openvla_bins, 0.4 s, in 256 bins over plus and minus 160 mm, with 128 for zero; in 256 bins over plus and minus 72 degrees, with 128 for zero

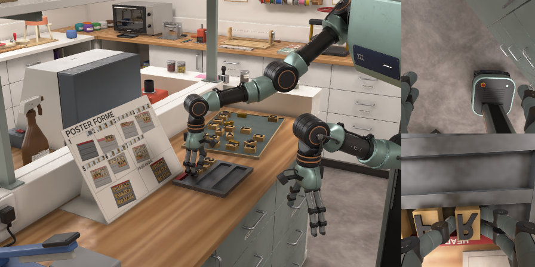R -15 128 1723, 0 94 34, -49 30 -82, 25, tips 0 -21 145, 12 21 147, -12 21 147. L 267 211 1276, 0 93 36, -30 -34 89, 126, tips 0 75 145, 12 -74 147, -12 -74 147. Base. Camera 760, 0 -93 -36

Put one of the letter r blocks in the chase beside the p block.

134 124 138 128 128 128 21 128 128 128 128 128 128 128 128 128 128 128 128 128 128 128 255 128 128 128 128 128 128 128 128 128 128 128 128
